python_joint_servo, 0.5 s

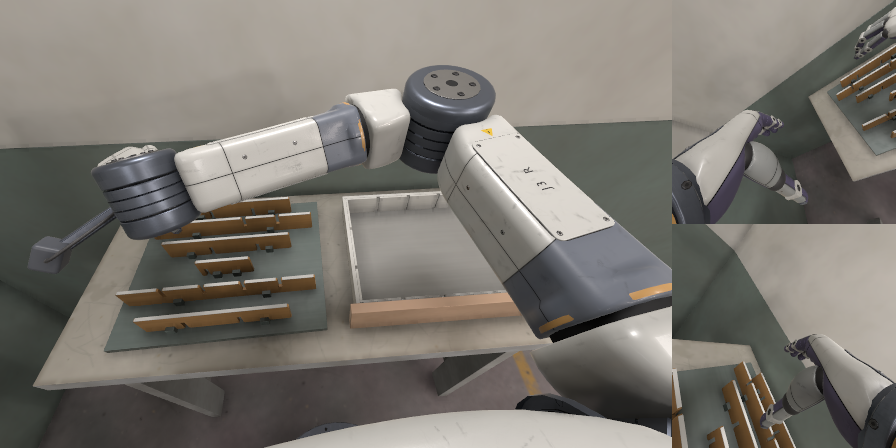R joints 95 -1 -91 102 34 -74 74, 499 216 1037, 41 13 -90, 71 58 40, 96, tips 15 -12 123, 21 106 124, 4 106 125, -13 107 122, -28 104 102. L joints -42 79 87 112 91 -98 12, 370 504 1149, 0 0 -100, -100 0 0, 96, tips 15 12 123, 21 -106 124, 4 -106 125, -13 -107 122, -28 -104 102. Torso joints 652. Base. Head -11 50. Camera 126 -15 1359, 64 -13 -76, -19 -98 0
right.servo_j([1.662, -0.026, -1.584, 1.781, 0.597, -1.290, 1.287])
right.gripper.move(0.096)
right.move_thumb(0.015, -0.012, 0.123)
right.move_index(0.021, 0.106, 0.124)
right.move_middle(0.004, 0.106, 0.125)
right.move_ring(-0.013, 0.107, 0.122)
right.move_little(-0.028, 0.104, 0.102)
left.servo_j([-0.733, 1.384, 1.518, 1.958, 1.590, -1.709, 0.202])
left.gripper.move(0.096)
left.move_thumb(0.015, 0.012, 0.123)
left.move_index(0.021, -0.106, 0.124)
left.move_middle(0.004, -0.106, 0.125)
left.move_ring(-0.013, -0.107, 0.122)
left.move_little(-0.028, -0.104, 0.102)
torso.move(0.652)
base.move(0.000, 0.000, 0.000)
head.move(-0.196, 0.867)

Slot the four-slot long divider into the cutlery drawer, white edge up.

right.servo_j([1.645, -0.095, -1.558, 1.793, 0.910, -1.634, 1.683])
head.move(-0.193, 0.866)
